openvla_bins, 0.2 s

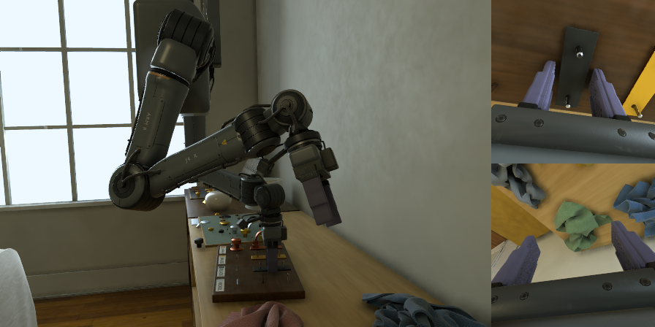R 143 94 661, 27 92 -28, 35 18 92, 94. L 78 303 1135, 3 100 9, -4 -9 100, 46. Base. Camera 448, -3 -100 -9

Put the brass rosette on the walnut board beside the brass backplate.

128 128 128 128 128 128 255 128 106 129 128 128 128 125 128 128 128
